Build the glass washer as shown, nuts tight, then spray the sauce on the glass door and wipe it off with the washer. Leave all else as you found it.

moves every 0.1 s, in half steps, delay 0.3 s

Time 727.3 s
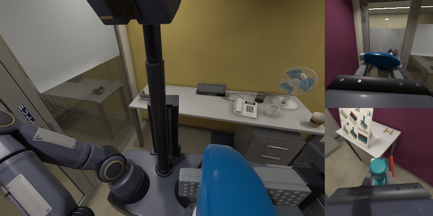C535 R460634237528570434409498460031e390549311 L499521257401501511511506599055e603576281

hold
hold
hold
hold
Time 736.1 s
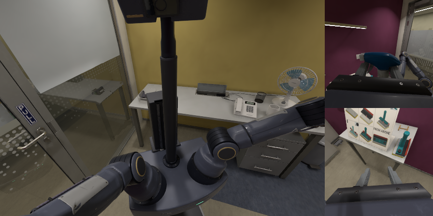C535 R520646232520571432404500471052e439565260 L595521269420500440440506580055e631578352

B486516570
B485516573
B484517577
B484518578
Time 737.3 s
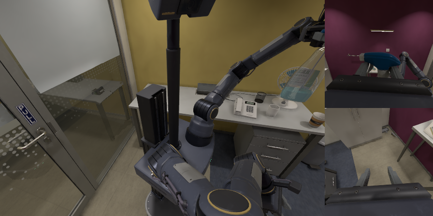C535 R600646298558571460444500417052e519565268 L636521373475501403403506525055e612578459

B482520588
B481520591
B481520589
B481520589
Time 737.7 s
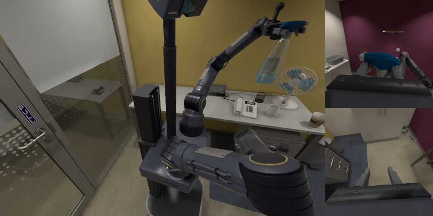C535 R615646330566571474463499407052e546565285 L633521411497500400400506503055e586578494

B481521591
B482520588
B482520589
B482520589
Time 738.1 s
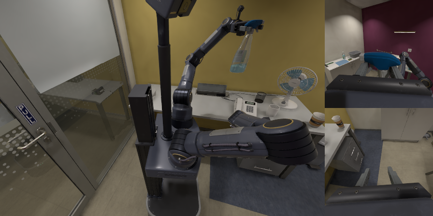C535 R623646376571571495493500400052e568565309 L615521459528501404404506473055e551578521

B482520586
B482520586
B482519585
B482519584
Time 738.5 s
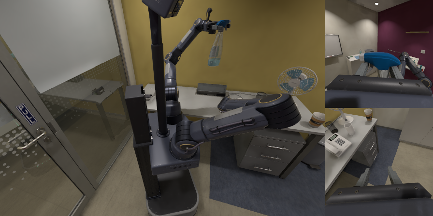C535 R618646417569571513519499402052e583565338 L589521495552500414415506448055e511578538

B483519583
B484519581
B484518577
B484518577
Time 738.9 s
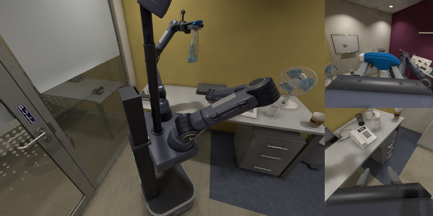C535 R604646453564571530543500410052e589565368 L556521522571501430430506429055e470578544

B484517575
B485516572
B486516570
B487516568
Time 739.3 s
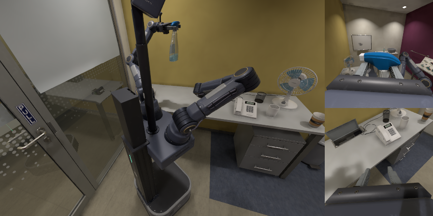C535 R586646479556571543561500420052e588565397 L525521537584501446446506416055e431578540

B487515564
B487514560
B488513557
B489512555
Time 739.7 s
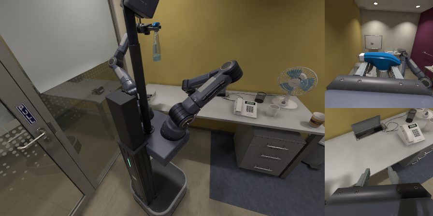C535 R559646504545571555577499437052e582565422 L487521546594501467467506406055e398578529

B490512553
B491511548
B491511546
B492510541
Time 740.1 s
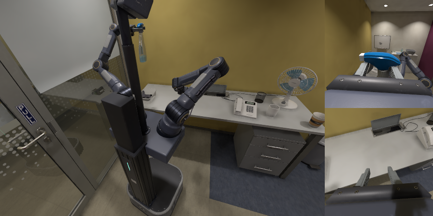C535 R537646517535571561587500451052e573565441 L458521547599500483483506402055e373578514

B492509538
B493508534
B494507530
B495507527
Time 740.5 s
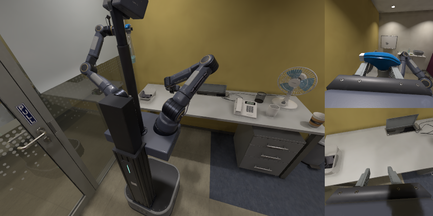C535 R520646525528571565592500461052e563565455 L439521545600501495495506400055e355578500

B496505522
B496504519
B497504515
B498503511
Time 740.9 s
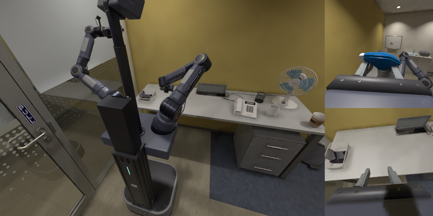C535 R506646529522571567595500470052e556565463 L423521541600501504504506400055e345578489

B499502507
hold
hold
hold
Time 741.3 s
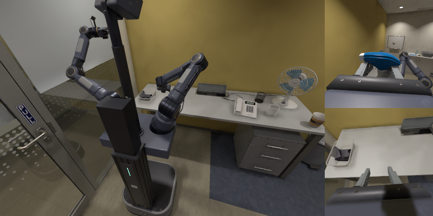C535 R499646531518571568597499475052e552565467 L415521539600500509509506401055e339578484

hold
L505518507500492500500
L510542522502482501500
L518568538501472503500
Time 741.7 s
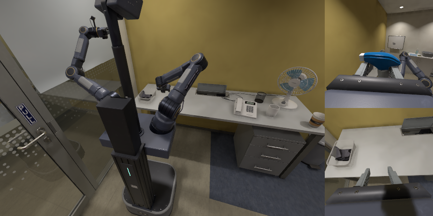C535 R498646531518571568597500475052e551565468 L415521539600501509509506401055e339578483

L522584550501464503500
L522592554499462502500e472526464
L521596556499460502500
L521596556501460503500
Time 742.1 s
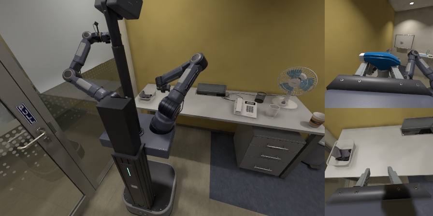C535 R498646531518571568597500475052e551565468 L417529544598501521521507402055e335581479

L522596554501460503500
L522596554501460503500
L520596553499460502500
L520596553499460502500
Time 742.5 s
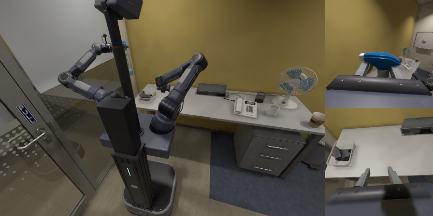C535 R498646531518571568597500475052e551565468 L422552558586502551550508414055e331584471

L519596552501460503500
L519594552501460503500
L517594551499460502500
L513588549499460502500e585444569
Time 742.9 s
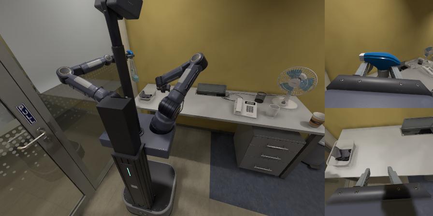C535 R498646531518571568597500475052e551565468 L427573570568503573573508432055e334574467

L512586548501460503500e569482588
L511588550500460504500e559518607
L513592549500460504500
L516596548498458503500
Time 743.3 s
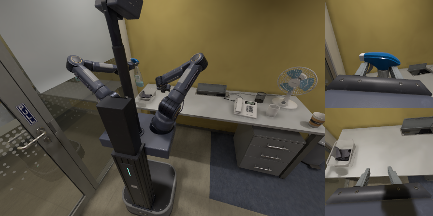C535 R498646531518571568597500475052e551565468 L430593581545503589589509455055e349560477

L517594547499460502500
L516588537499468502500
L511586525499476502500
L505580512500486500500
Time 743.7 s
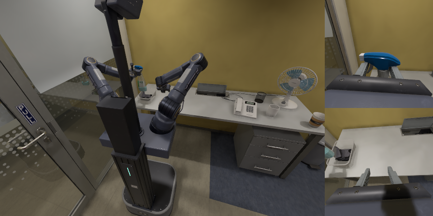C535 R498646531518571568597500475052e551565468 L433613592517504598598512483055e361569501

L502578504
L502572501
L501572498500500500500
L499562497
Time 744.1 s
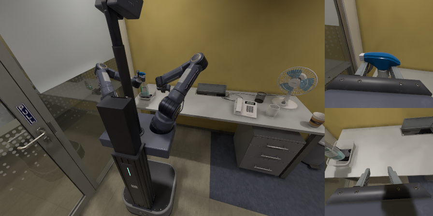C535 R498646531518571568597500475052e551565468 L435631597502504600599513497055e370585517

L499544497
L501534498
L501528498
L501520498
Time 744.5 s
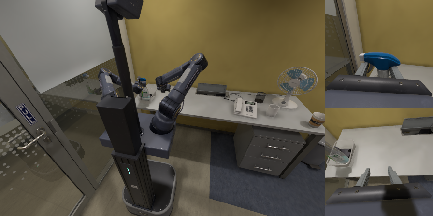C535 R498646531518571568597500475052e551565468 L435645597502504600599513498055e372597522

L499512497
L500504496
hold
hold
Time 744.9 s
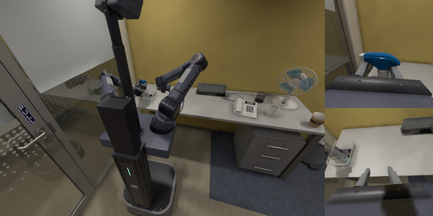C535 R498646531518571568597500475052e551565468 L435651597502503600599513498055e373602523

L500504500498500499515
hold
L499504497
hold
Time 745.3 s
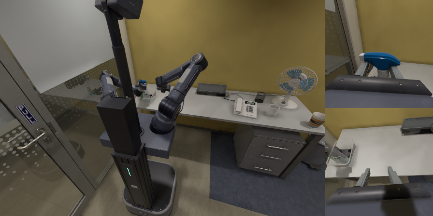C535 R499646531518571568597500475052e551565468 L435651597502503600599513498055e373602523

hold
hold
L501500498499500502507
L501500498
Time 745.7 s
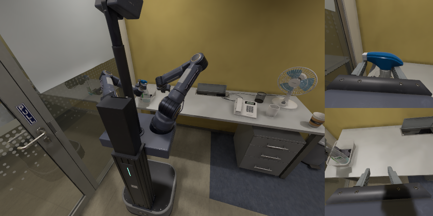C535 R499646531518571568597500475052e551565468 L435652597502503600599512498067e373602523

L499504497500500500515
L499508497
L499508497500500500515
L501510498
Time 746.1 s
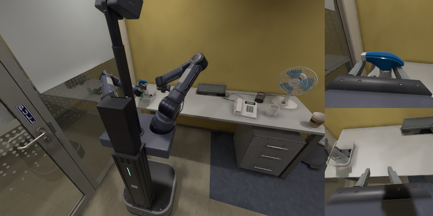C535 R498646531518571568597500475052e551565468 L435652597502504600599513498077e373603523

L500510496502500501505
L501506482
L499504465500500500500
L498498448
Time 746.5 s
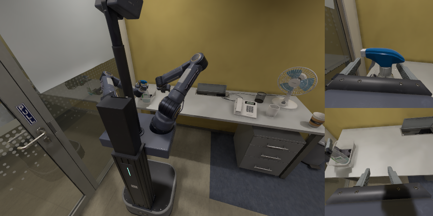C535 R498646531518571568597500475052e551565468 L435655597502504600599513498110e373604524

L499494437
L499486433e499490497
L499480430
L500470424
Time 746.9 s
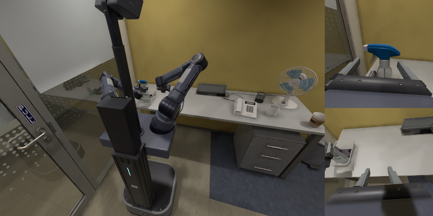C535 R498646531518571568597500475052e551565468 L434656589502504600599513497110e372605523

L499462421
L498464432
L498470448
L498482471
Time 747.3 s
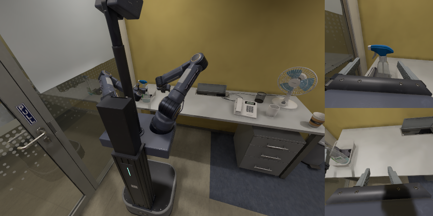C535 R498646531518571568597500475052e551565468 L434651573502504600599513497110e371602522

L501492489
hold
hold
hold
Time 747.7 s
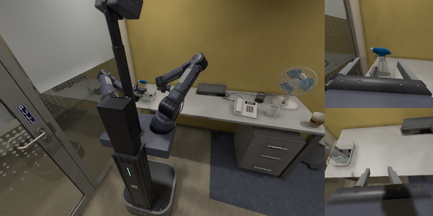C535 R498646531518571568597500475052e551565468 L434646564502504600599513497110e370600522

hold
L498500499
L497500501
hold
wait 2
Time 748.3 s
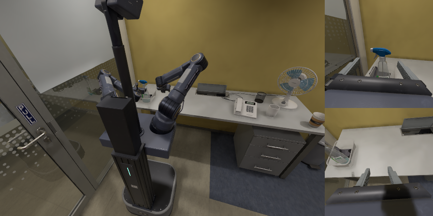C535 R498646531518571568597500475052e551565468 L434646565502504600599513498110e370600522

hold
hold
hold
hold
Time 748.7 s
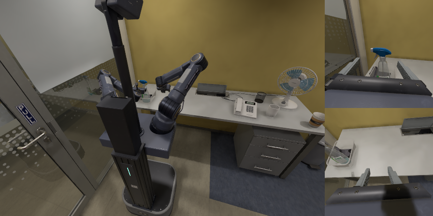C535 R498646531518571568597500475052e551565468 L434646565502504600599513498110e370600522

hold
hold
hold
hold
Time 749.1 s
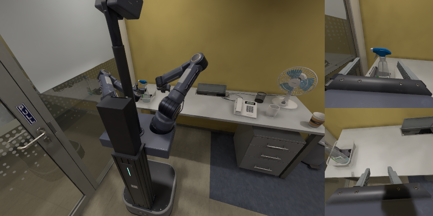C535 R498646531518571568597500475052e551565468 L434646565502504600599513498110e370600522

done
